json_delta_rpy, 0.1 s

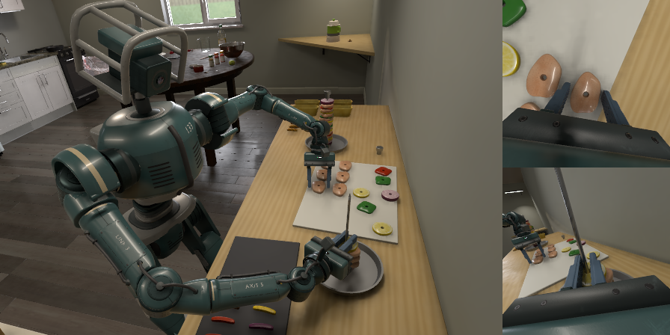R 547 168 106, 16 99 -2, 99 -16 -1, 14. L 314 465 29, 16 -31 -94, -89 -45 0, 58. Base. Camera 764 -464 704, -56 67 -50, 80 60 -9

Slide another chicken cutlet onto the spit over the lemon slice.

{"left": {"position": {"x": 0.5, "y": 0.4, "z": -0.9}, "grip": 0.52}}
